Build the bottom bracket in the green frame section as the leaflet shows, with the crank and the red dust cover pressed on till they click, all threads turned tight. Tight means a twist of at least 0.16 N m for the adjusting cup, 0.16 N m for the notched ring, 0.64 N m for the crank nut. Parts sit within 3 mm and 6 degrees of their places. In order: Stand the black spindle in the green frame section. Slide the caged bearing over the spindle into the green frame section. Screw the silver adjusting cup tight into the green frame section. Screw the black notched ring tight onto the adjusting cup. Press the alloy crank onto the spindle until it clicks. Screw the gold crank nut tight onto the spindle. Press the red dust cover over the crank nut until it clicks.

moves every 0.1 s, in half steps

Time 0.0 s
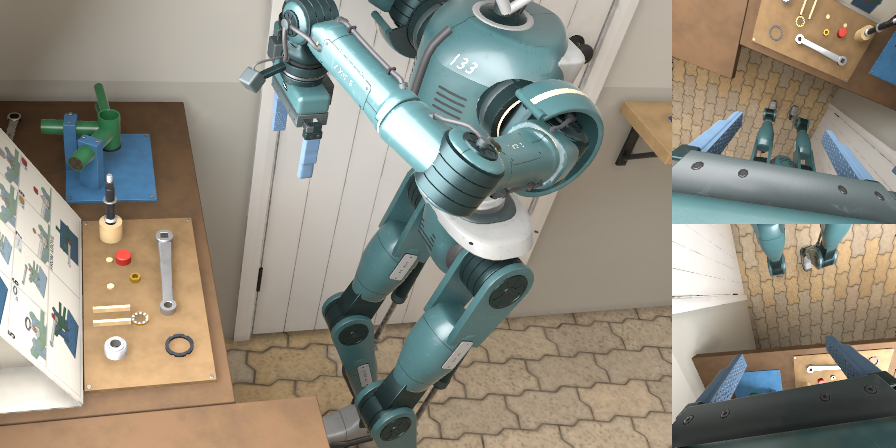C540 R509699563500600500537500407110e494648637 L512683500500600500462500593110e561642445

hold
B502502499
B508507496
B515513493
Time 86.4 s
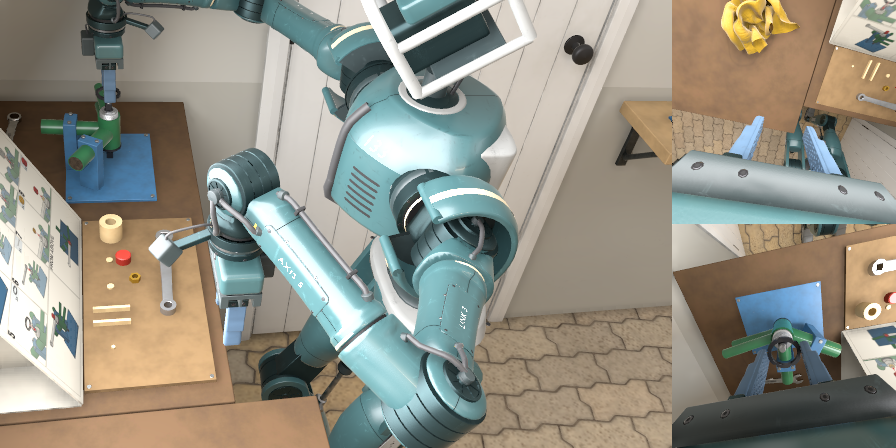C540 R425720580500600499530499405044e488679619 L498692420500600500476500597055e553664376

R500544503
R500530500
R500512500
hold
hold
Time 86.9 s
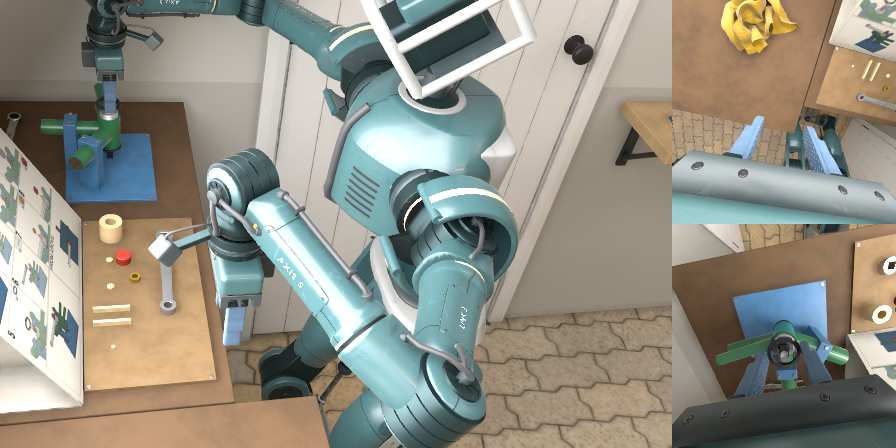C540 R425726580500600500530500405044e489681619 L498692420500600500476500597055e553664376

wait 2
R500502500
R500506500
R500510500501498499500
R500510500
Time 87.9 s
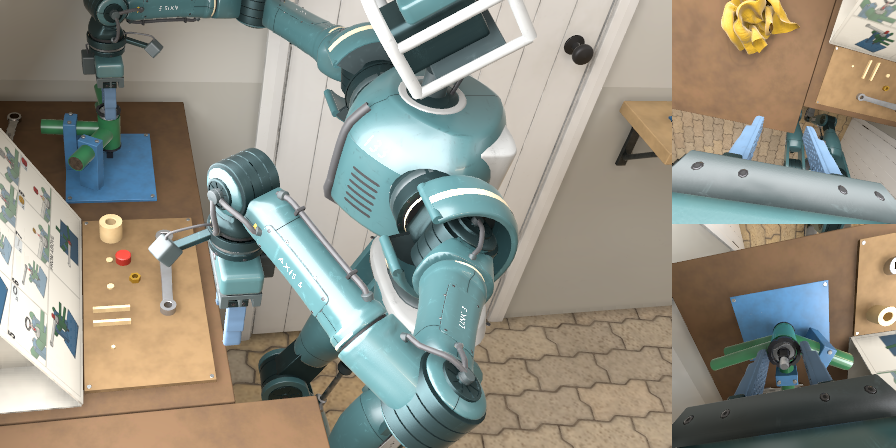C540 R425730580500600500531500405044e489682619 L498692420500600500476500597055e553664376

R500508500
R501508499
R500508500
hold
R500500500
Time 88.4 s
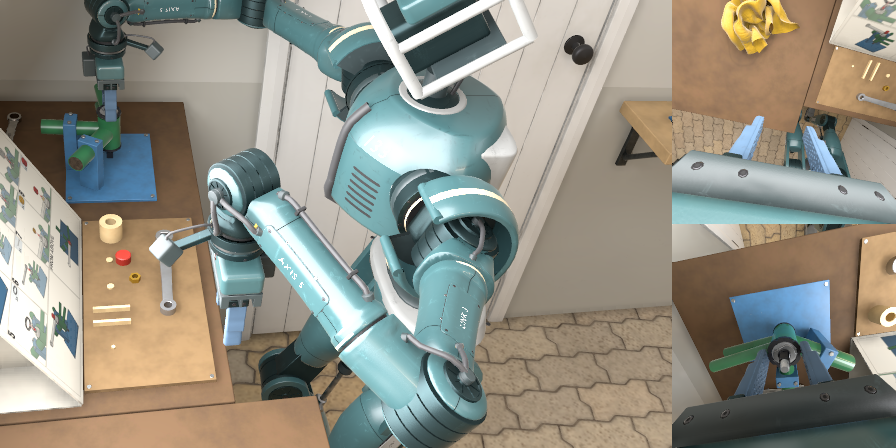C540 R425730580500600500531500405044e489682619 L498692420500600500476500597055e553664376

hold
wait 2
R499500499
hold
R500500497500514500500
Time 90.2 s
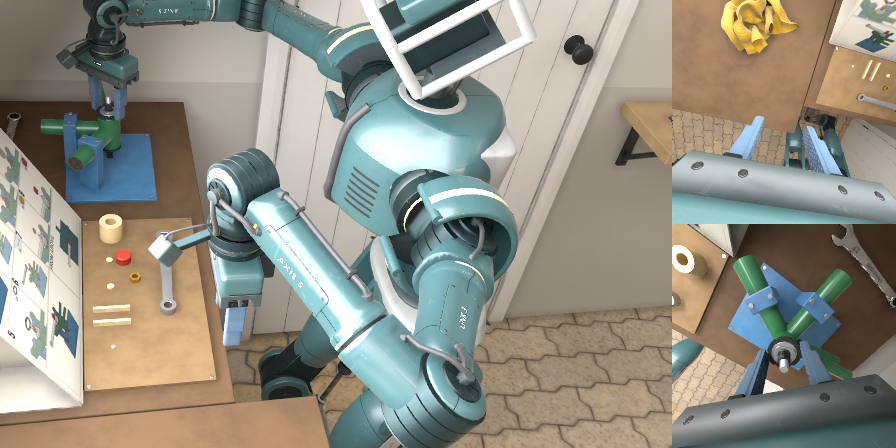C540 R425731580500600500417500556044e489684619 L498692420500600500476500597055e553664376

R501502499500622500500
R501502499501622499500
R501502499501620499500e499498499
R501502499500620500500
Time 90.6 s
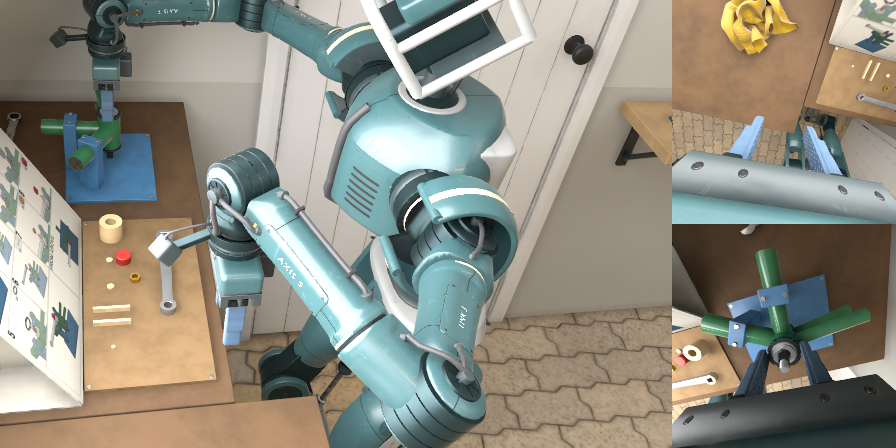C540 R425731580500600500491500600044e489684619 L498692420500600500476500597055e553664376

R503502500500620500500
R503502497500620500500
R503502497501620499500
R503502497500620497500
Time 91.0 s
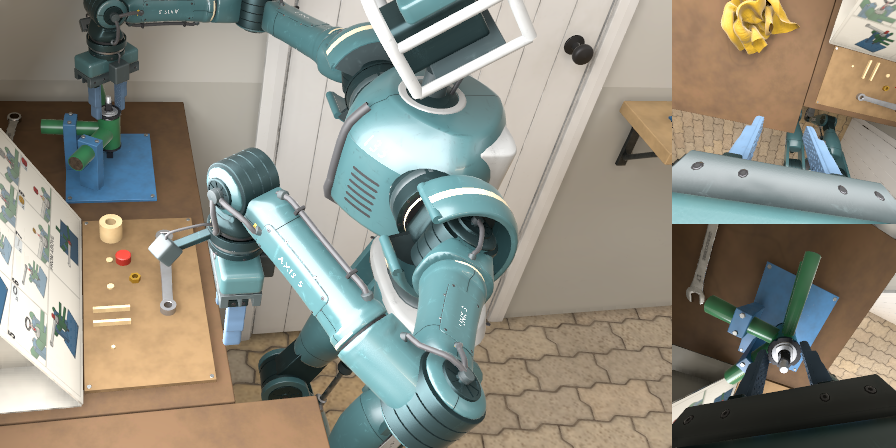C540 R425731580499600500571500570044e489684619 L498692420500600500476500597055e553664376

R503502497499620499500
R503502497500620500500e501498501
R503502497501620499500
R501502496499620499500
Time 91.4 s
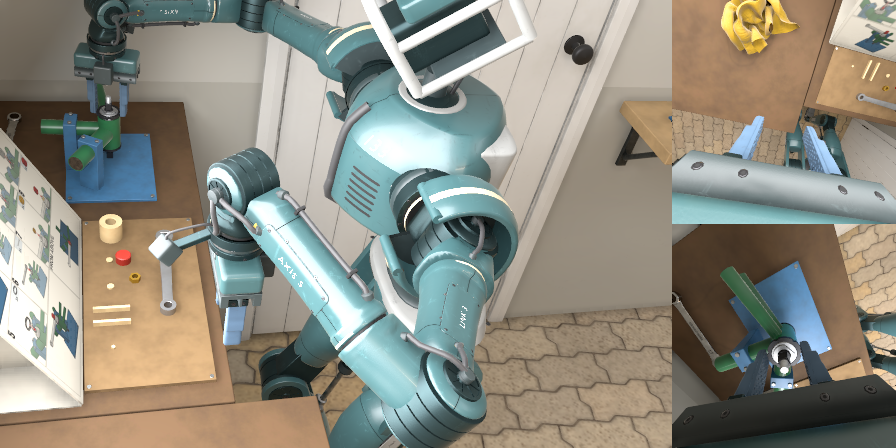C540 R425731580500600501599500490044e489684619 L498692420500600500476500597055e553664376

R501502496499622499500
R501502496499606499500
R501502496500562500500
hold
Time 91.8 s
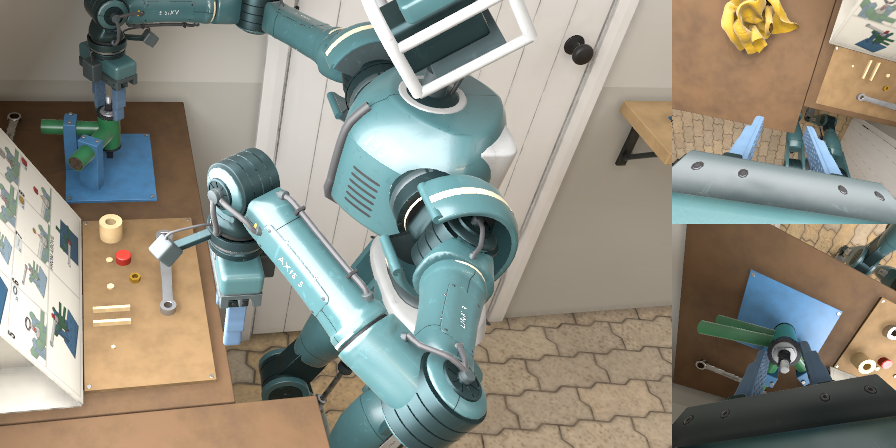C540 R425731580500600501576501435044e489685619 L498692420500600500476500597055e553664376

R500502497499502499500
hold
hold
R500500500500500500500
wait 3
R500500500500500500510
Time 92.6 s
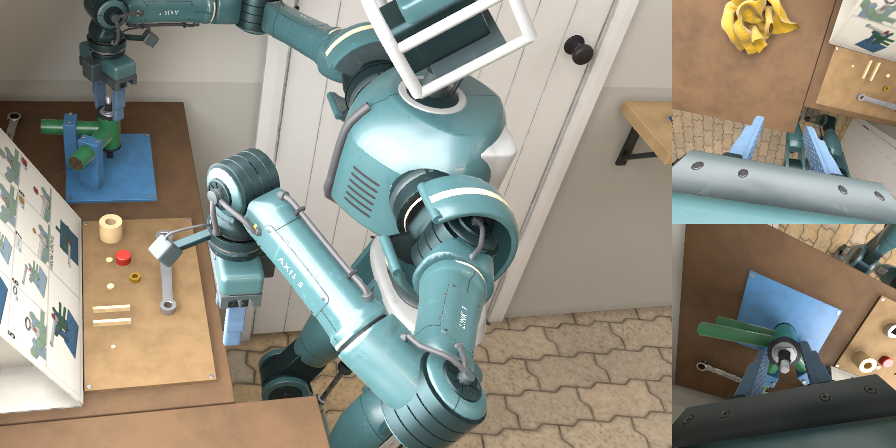C540 R425731580500600501576500435044e489685619 L498692420500600500476500597055e553664376

R500500500500500500509
hold
hold
R500500500500490500500
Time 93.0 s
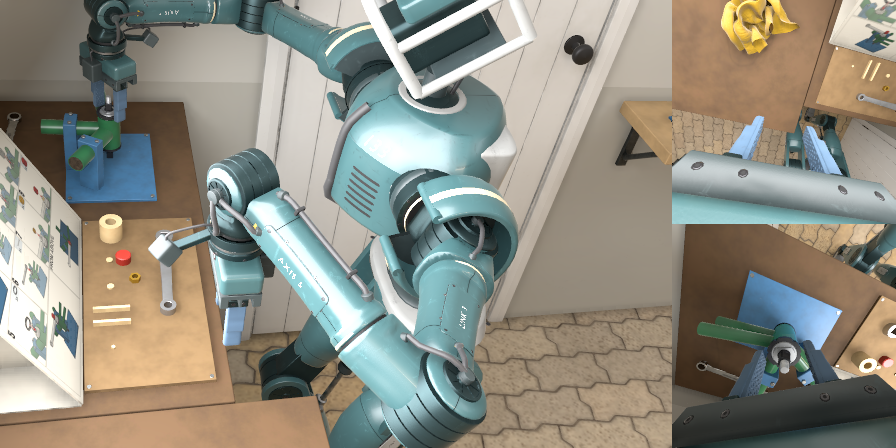C540 R425731580500600501576500434053e489685619 L498692420500600500476500597055e553664376

R499502499499450499500
R500502497499406499500
R500502497500382500500
R500502497499378501500
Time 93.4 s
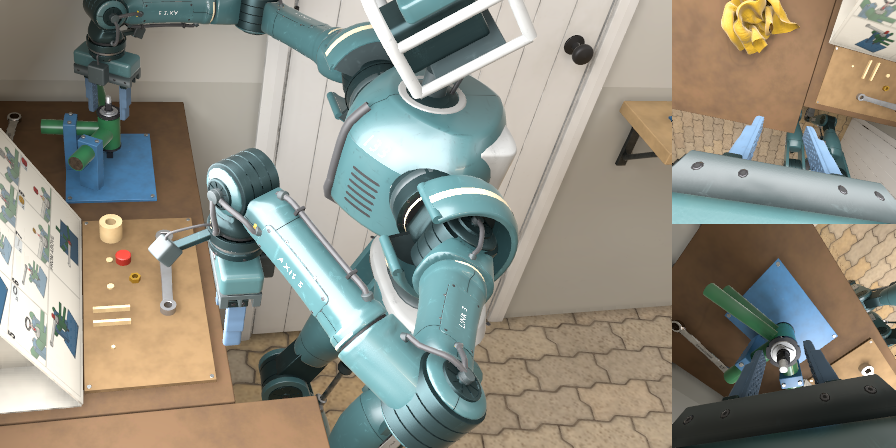C540 R425731580500600500599500486053e489685619 L498692420500600500476500597055e553664376

R500502500500378500500
R500502500500376500500
R500500500500376500500
R500500500499378499500
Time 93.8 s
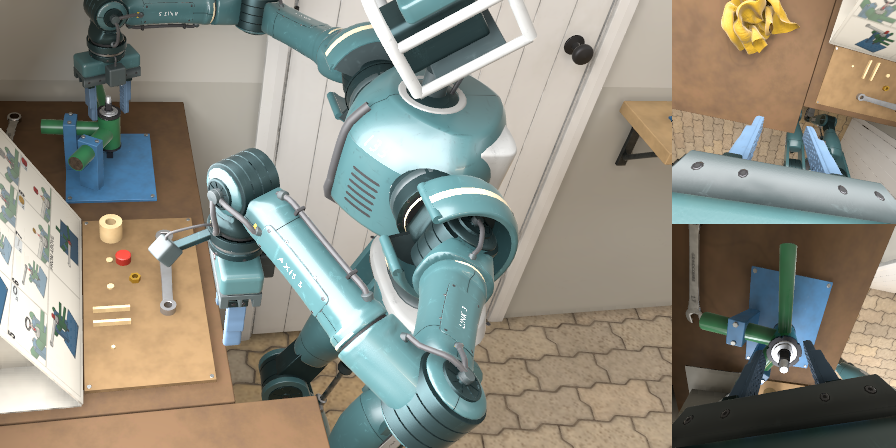C540 R425731580500600500572500569053e489685619 L498692420500600500476500597055e553664376

R500500500499378499500
R500500500500378500500e503494503
R500500500500378500500
R500500500500378500500
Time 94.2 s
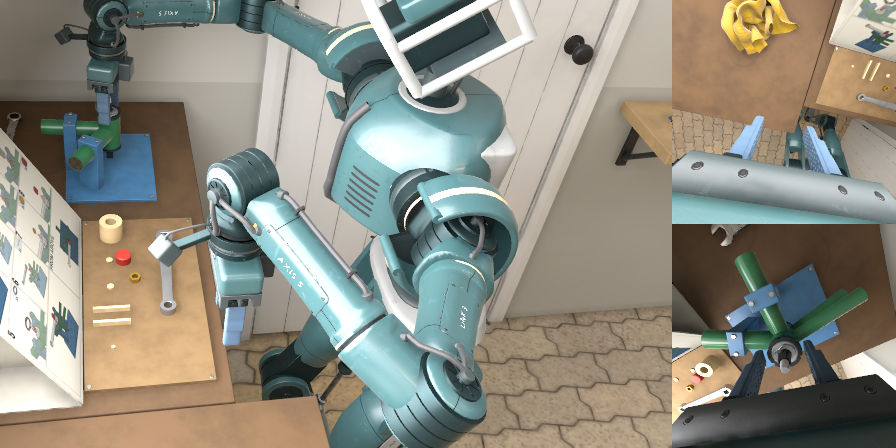C540 R425731580500600500491500600053e489685619 L498692420500600500476500597055e553664376

R500500500500378500500
R500500500499378501500
R500500500499376499500
R500500500499378499500
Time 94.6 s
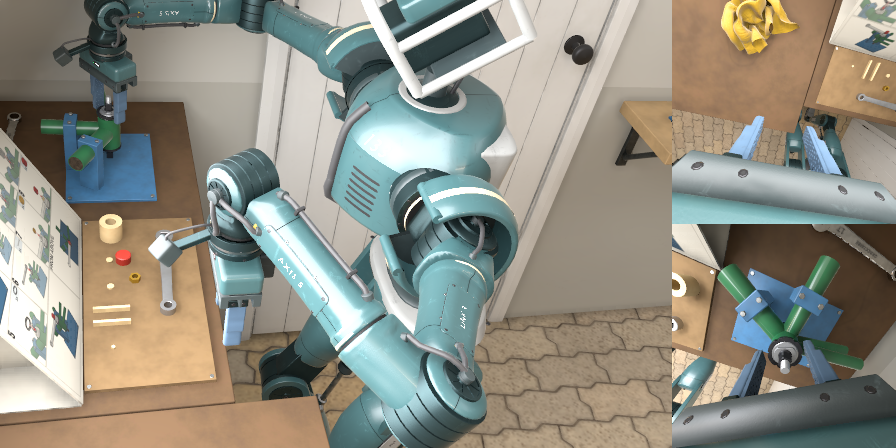C540 R425731580500600500417500556053e489685619 L498692420500600500476500597055e553664376

R500500500500378500500
R500500500500378500500e503494503
R500500500500378500500
R499498501499378499500
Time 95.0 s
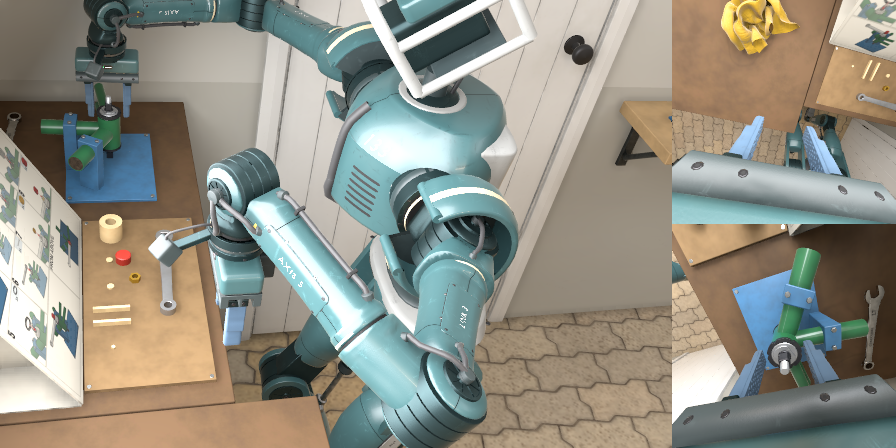C540 R425731580500600500405500470053e489684619 L498692420500600500476500597055e553664376

R500500500499378499500
R500500500500386500460
R500500500500426500460
R500500500500472500460
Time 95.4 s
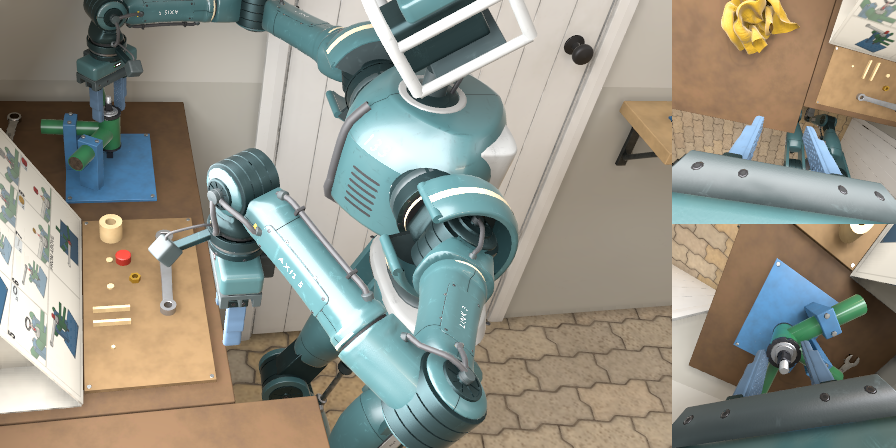C540 R425731580500600500451500413046e489684619 L498692420500600500476500597055e553664376

R499500499500496500490
R499500499500508500490
R500500500500550500490
R500500500500596500500
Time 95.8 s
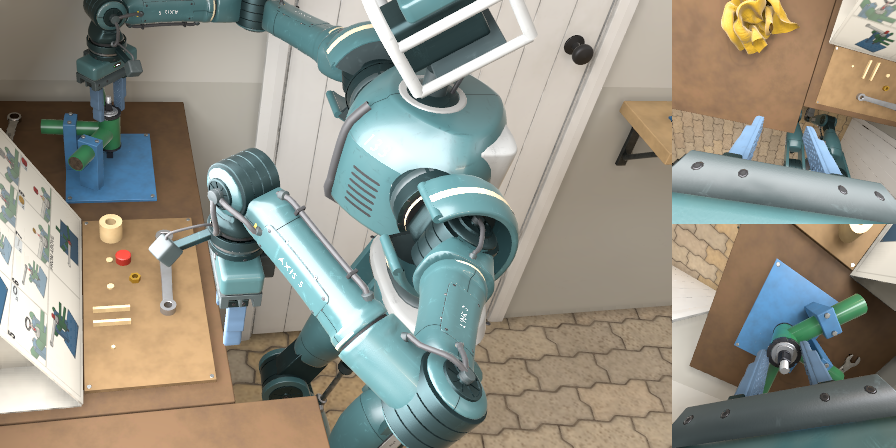C540 R425731580500600500441500419044e489684619 L498692420500600500476500597055e553664376

R500500500500618500500e503498503
R500500500500622500500
R500500500500622500500
R500500500501622501500
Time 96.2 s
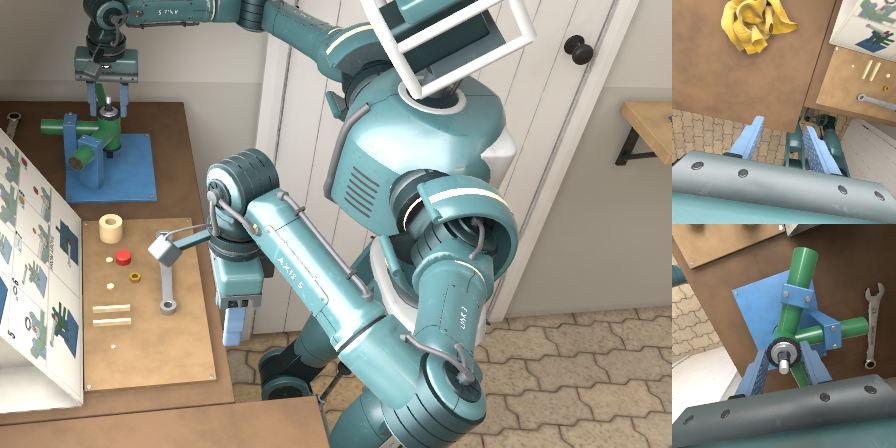C540 R425731580500600500400500494044e489684619 L498692420500600500476500597055e553664376

R500500500501622501500
R501500499500622500500
R501500499500622500500e501498501
R503500500501622499500
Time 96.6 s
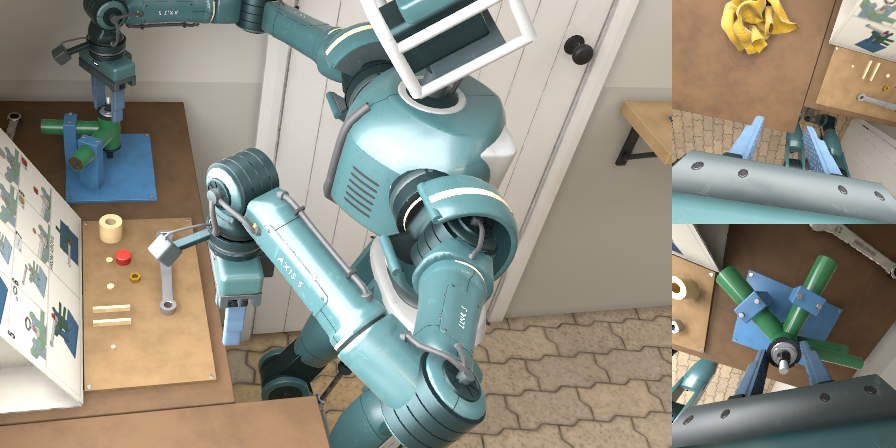C540 R425731580500600500433500574044e489684619 L498692420500600500476500597055e553664376

R503500500501624499500
R503500500501624499500
R503500500501622499500
R503500497501622499500
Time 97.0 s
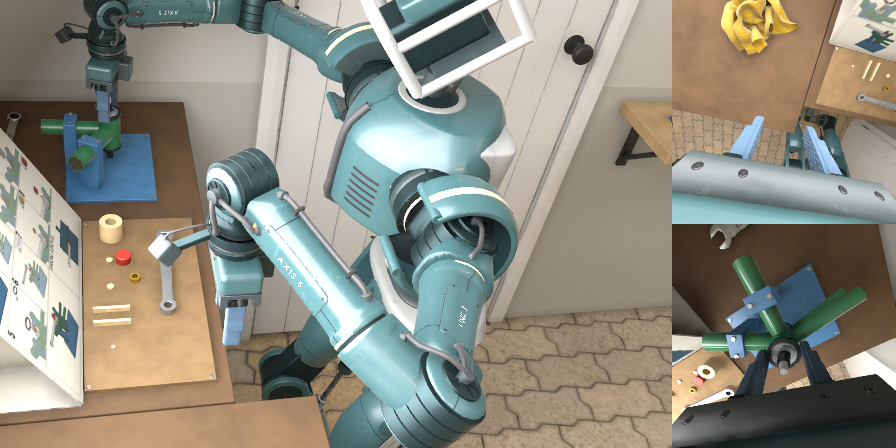C540 R425731580500600499516501599044e489685619 L498692420500600500476500597055e553664376

R503500497501622499500
R503500497501620499500e500496500
R503500497501622499500
R503500497501622499500
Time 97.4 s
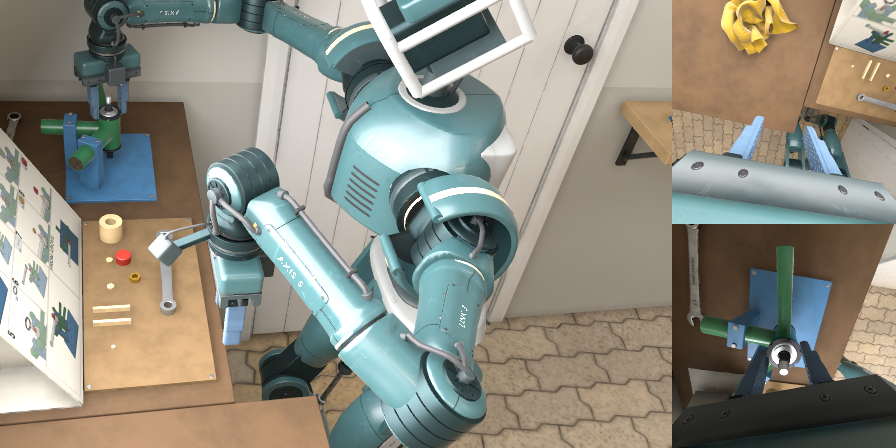C540 R425731580499600500587501549044e489685619 L498692420500600500476500597055e553664376

R503500497501622499500
R501500496501622499500
R501500496499624499500
R501500496499614499500
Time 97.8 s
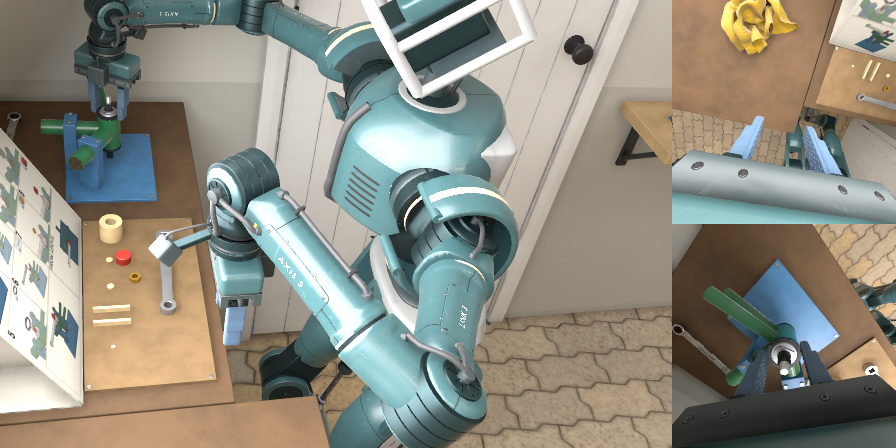C540 R425732580500600501592501462044e489686619 L498692420500600500476500597055e553664376

R500500497499572499500
R500500497499528499500
hold
hold
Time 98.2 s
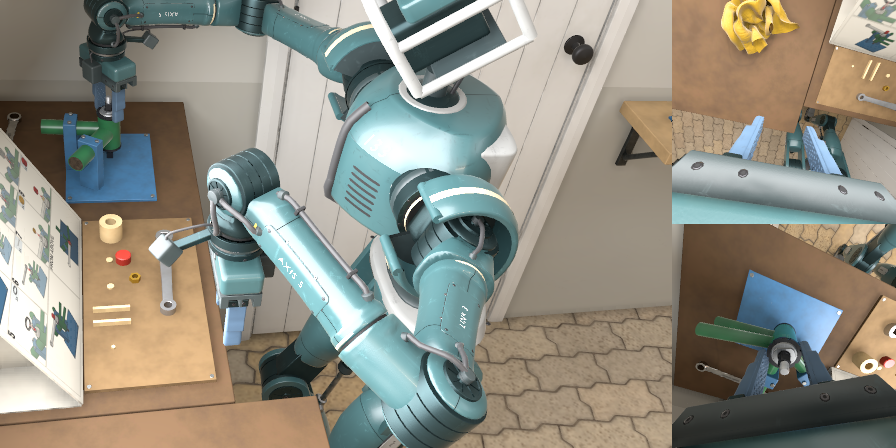C540 R425732580500600501575500434044e489686619 L498692420500600500476500597055e553664376

R500500497499500499510
R500500497499500499509
hold
hold
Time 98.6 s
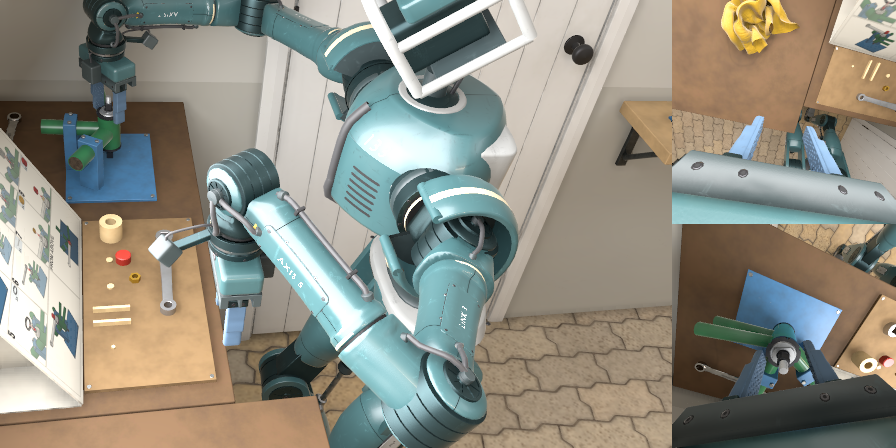C540 R425732580500600500575500434053e489686618 L498692420500600500476500597055e553664376

R500500500500490500500
R500500500500450500500
R500500500500406500500
R500500500499382501500
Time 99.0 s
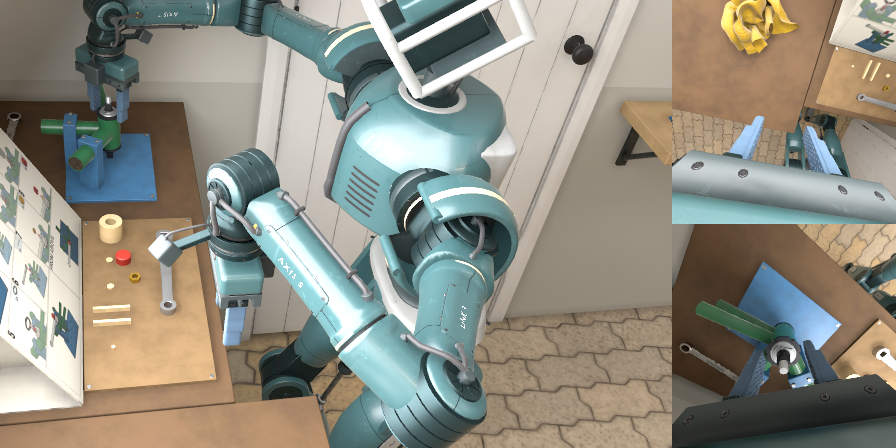C540 R425732580500600500593500464053e489686618 L498692420500600500476500597055e553664376

R500500500499378501500e500490503
R500500500500376500500
R500500500500378500500
R500500500500378500500
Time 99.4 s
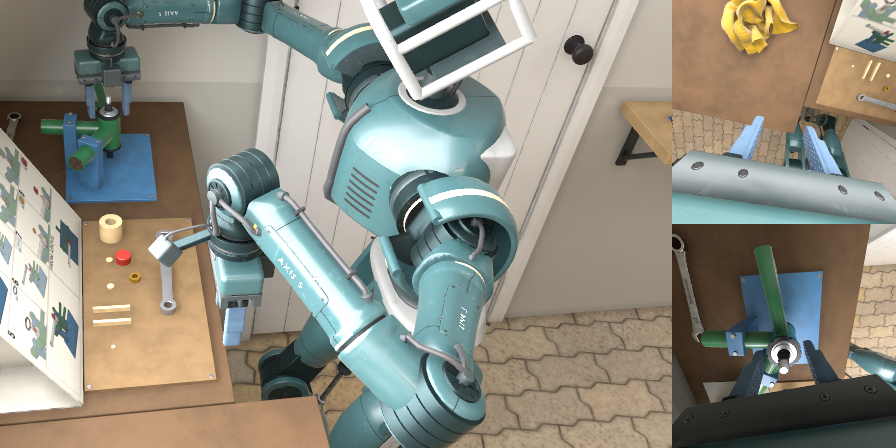C540 R425732580500600500586500551053e489685619 L498692420500600500476500597055e553664376

R500500500500378500500
R500500500500376500500
R500500500500376500500
R500500500500378500500
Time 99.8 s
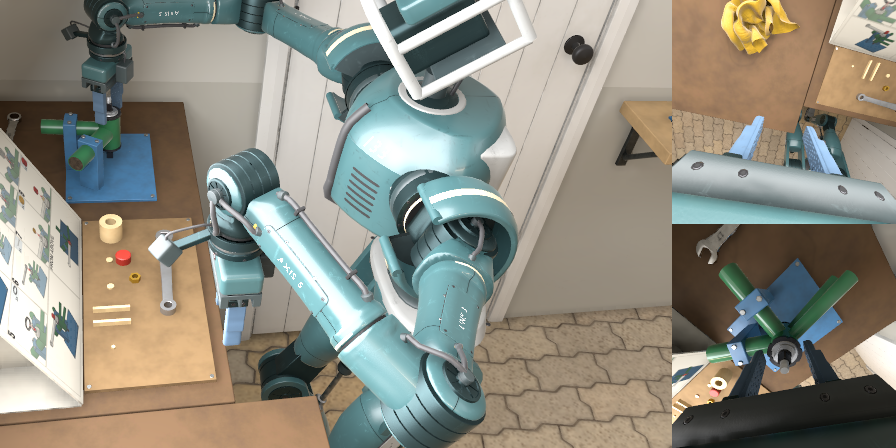C540 R425732580500600500514500599053e489685619 L498692420500600500476500597055e553664376

R500500500500378500500
R500500500499378499500
R500500500499378499500e501492501
R500500500500378500500
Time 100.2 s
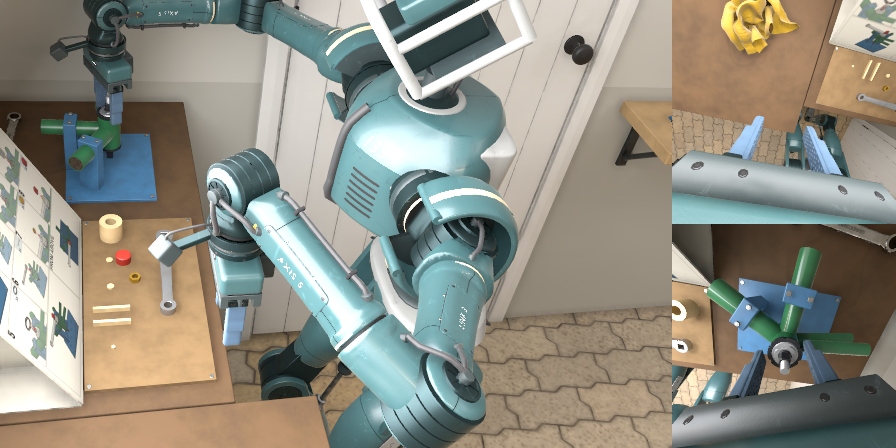C540 R425732580500600500431500573053e489684619 L498692420500600500476500597055e553664376

R500500500500378500500
R500502500500378500500
R500500500500378500500
R500500500499378499500
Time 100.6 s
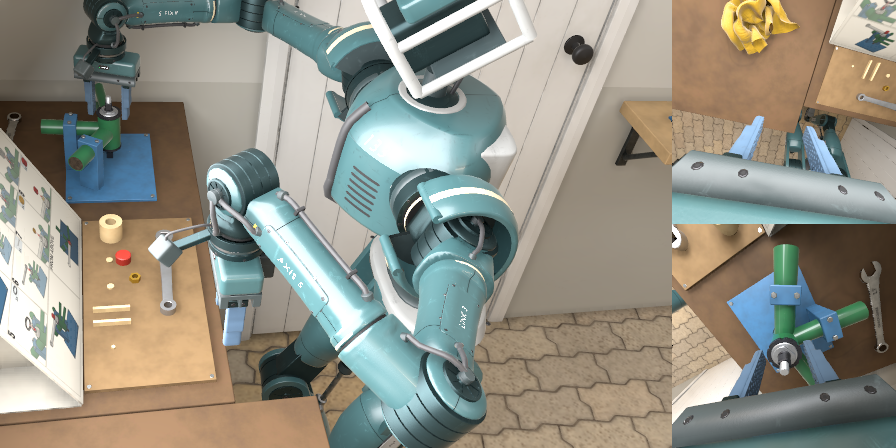C540 R425732580500600500400500492053e489684619 L498692420500600500476500597055e553664376

R500500500499378499500
R500500500500378500500
R500500500500386500460
R500500500500428500460
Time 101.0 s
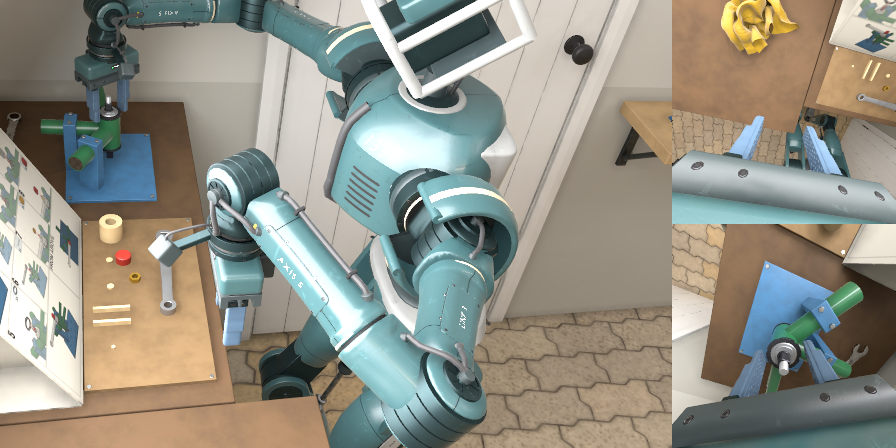C540 R425732580500600500442500418051e489684619 L498692420500600500476500597055e553664376

R500500500500472500460
R500500500500494500490
R499500499500508500490
R499500499500550500490
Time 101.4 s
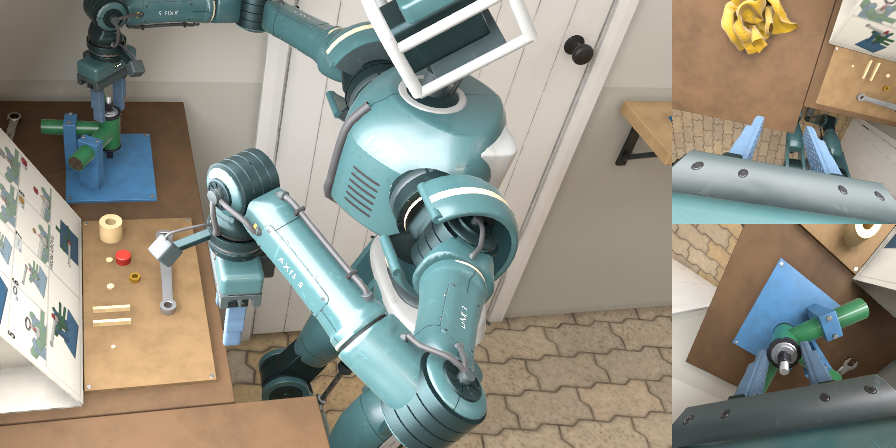C540 R425732580500600501451501413045e489684619 L498692420500600500476500597055e553664376

R499500499499596501500e503496503
R500500500499620501500
R500500500500622500500
R500500500500622500500
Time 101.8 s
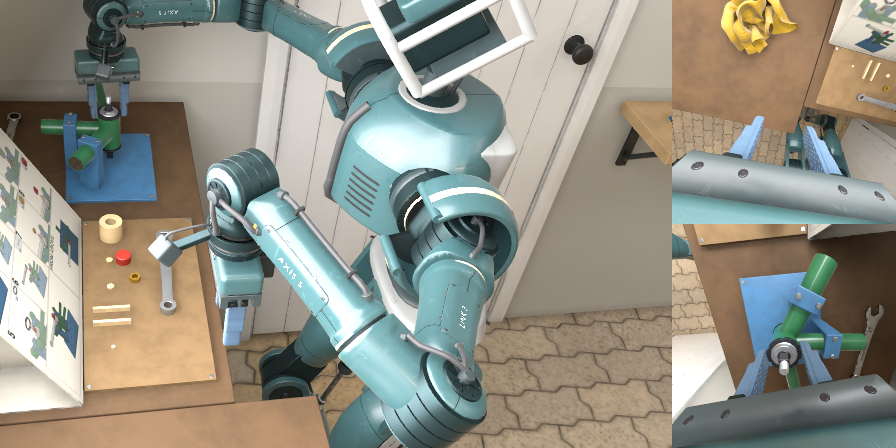C540 R425732580500600500404500472044e489684619 L498692420500600500476500597055e553664376

R500500500501622501500
R500500500501622501500
R500500500500622500500
R503500500500622500500e503498503
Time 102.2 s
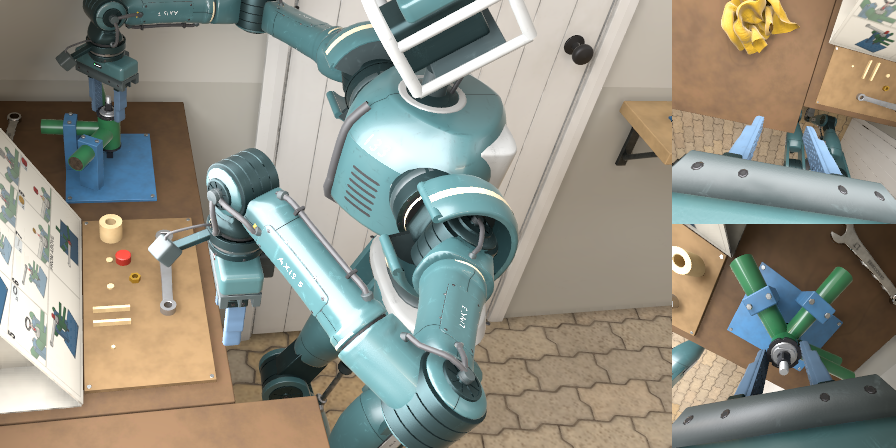C540 R425732580500600500418500558044e489685619 L498692420500600500476500597055e553664376

R503500500501622501500
R503500500503622500500
R503500500501624499500
R503500500503622500500
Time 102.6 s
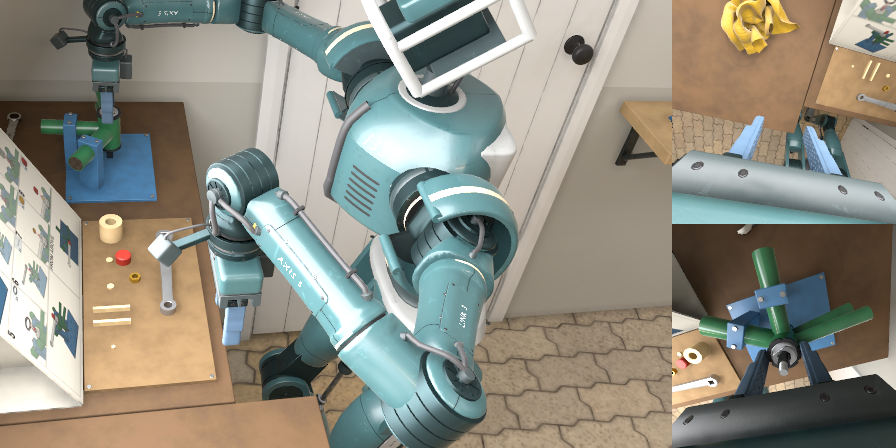C540 R425732580500600499494501600044e489685619 L498692420500600500476500597055e553664376

R504500498503622500500
R503500497501622499500e501498501
R503500497501624499500
R503500497501624499500
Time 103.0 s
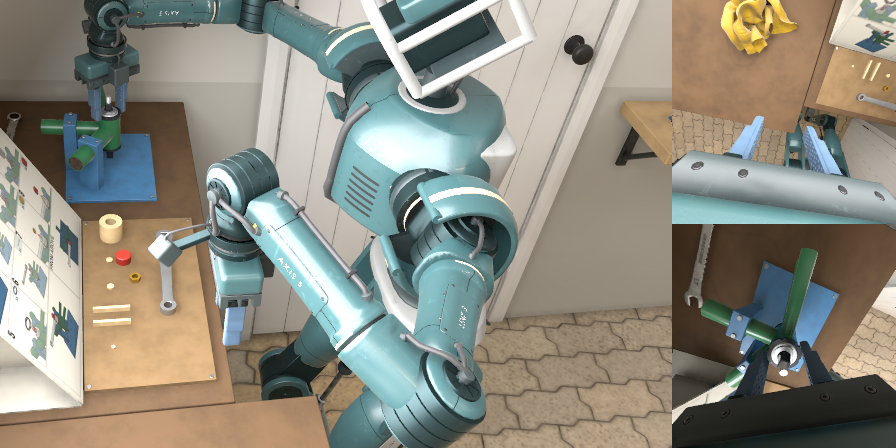C540 R425732580499600500575501567044e489685619 L498692420500600500476500597055e553664376

R503500497501622499500
R503500497501620499500
R501500496500622497500
R501500496500622497500
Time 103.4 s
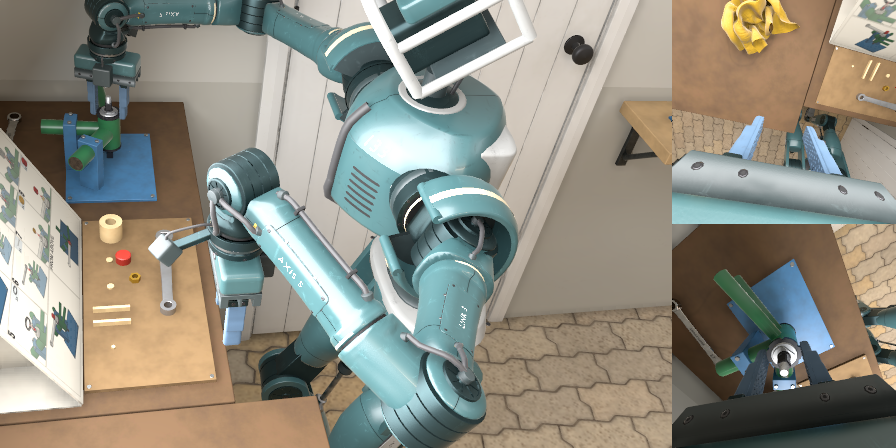C540 R425732580499600500599501483044e489686619 L498692420500600500476500597055e553664376

R501500496499614499500
R501500496499572499500
hold
R500500497499504499500
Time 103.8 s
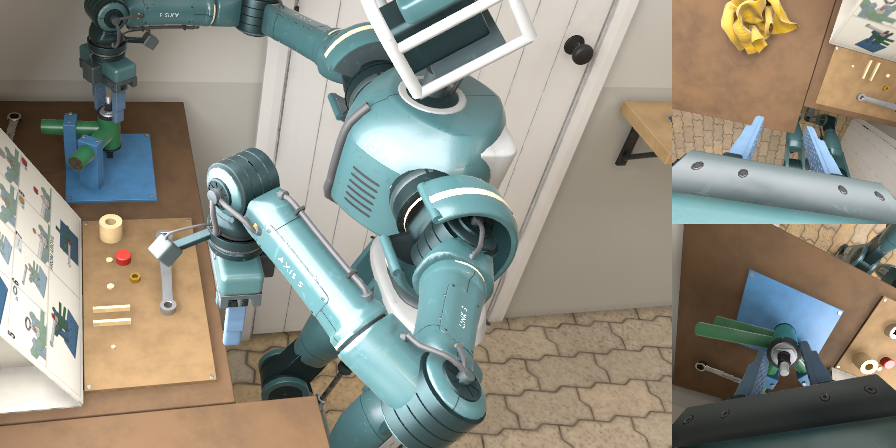C540 R425732580500600501576501435044e489686619 L498692420500600500476500597055e553664376

hold
R500500497499500499510
R500500497499498499509
hold
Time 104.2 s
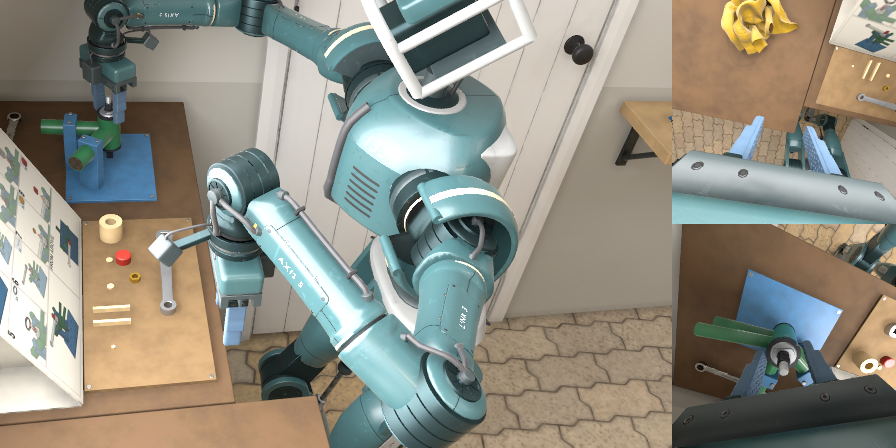C540 R425732580500600500576500434054e489686619 L498692420500600500476500597055e553664376

hold
R500500500500492500500
R500500500500450500500e501494501
R500500500500406500500
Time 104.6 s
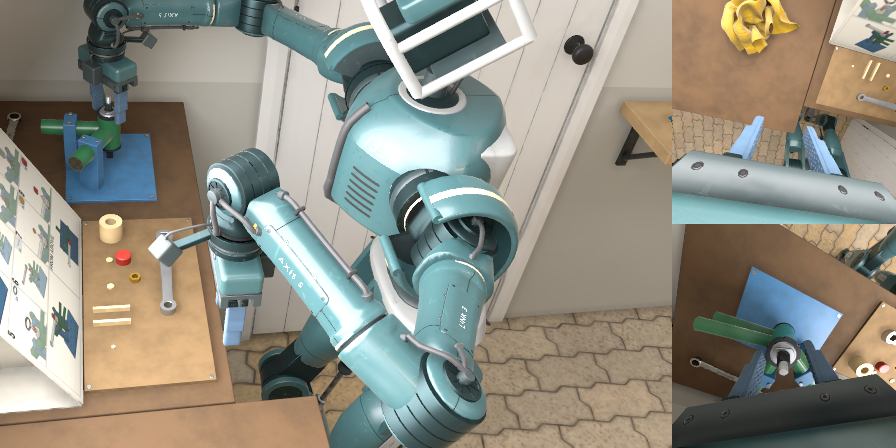C540 R425732580500600500584500446053e489686619 L498692420500600500476500597055e553664376

R500500500500382500500
R500502500500378500500
R500500500499378499500
R500500500499378499500
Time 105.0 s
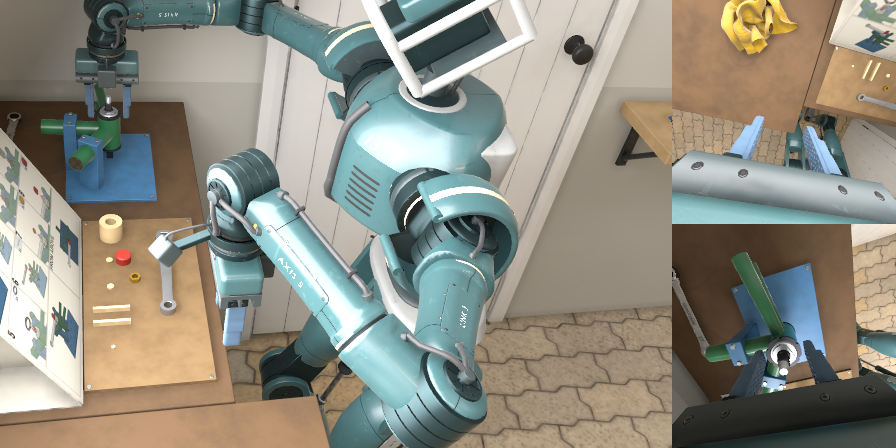C540 R425732580500600500595500530053e489686619 L498692420500600500476500597055e553664376

R500500500500378500500
R500500500500378500500
R500500500500378500500e499488501
R500500500500378500500
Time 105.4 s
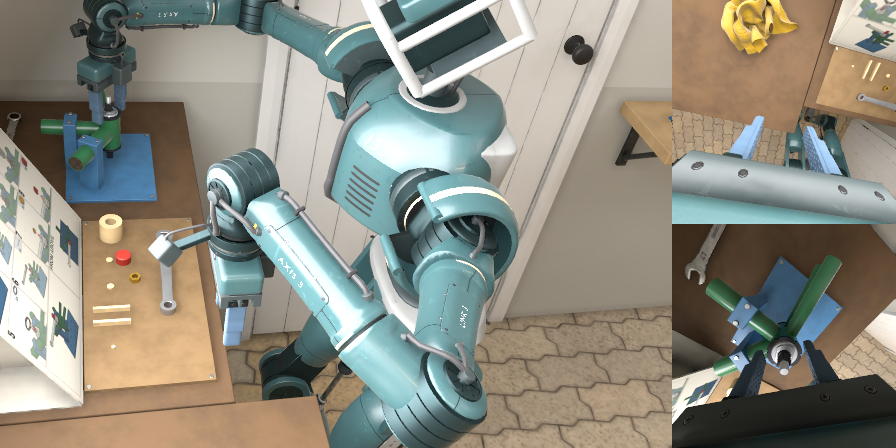C540 R425732580500600500536500593053e489685619 L498692420500600500476500597055e553664376

R500498500499376501500
R500498500499378499500
R500500500499378499500
R500500500500378500500
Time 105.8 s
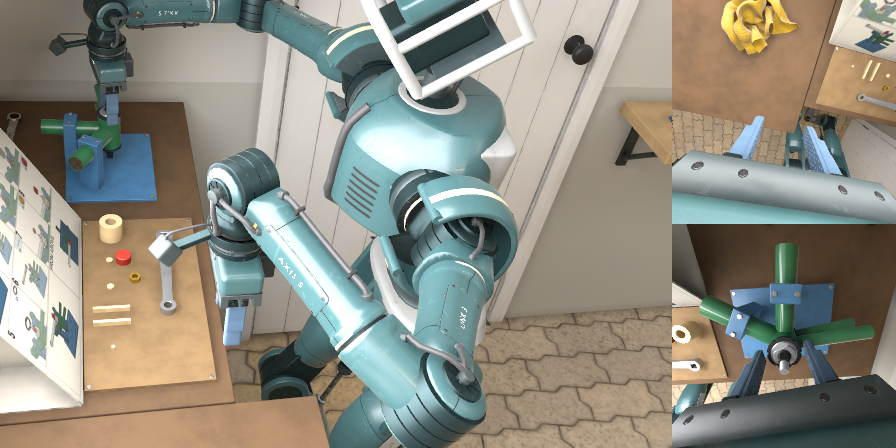C540 R425732580500600500450500586053e489684619 L498692420500600500476500597055e553664376

R500500500499378501500
R500500500500378500500
R500500500499378499500
R500500500499378499500
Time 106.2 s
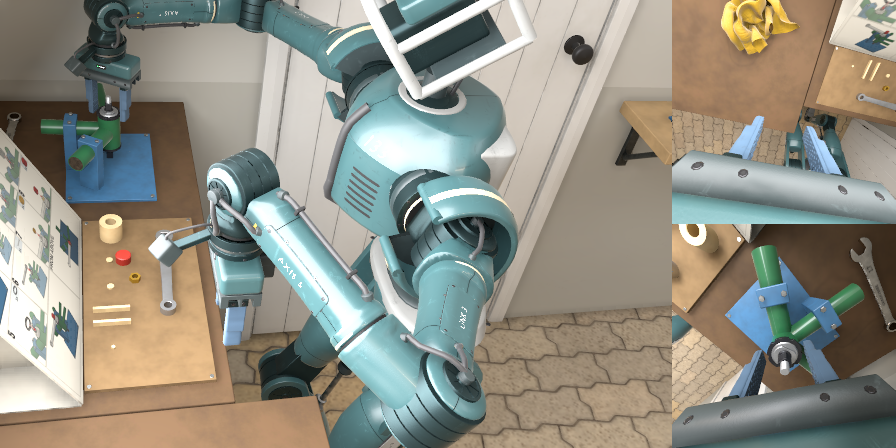C540 R425732580500600500401500514053e489684619 L498692420500600500476500597055e553664376

R500500500500378500500
R500500500500376500500
R500500500500378500500e501494501
R500500500499386499460
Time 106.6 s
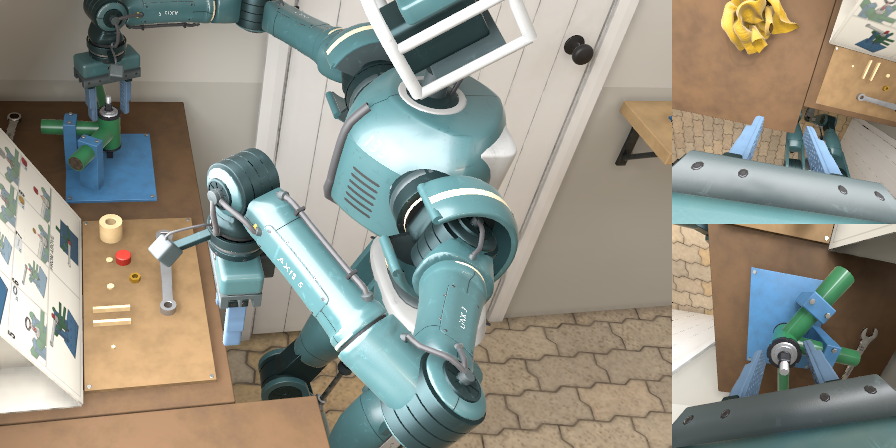C540 R425732580500600500427500432053e489684619 L498692420500600500476500597055e553664376

R500500500500426500460
R500502500500472500460
R500502500500496500490
R500502500500508500490
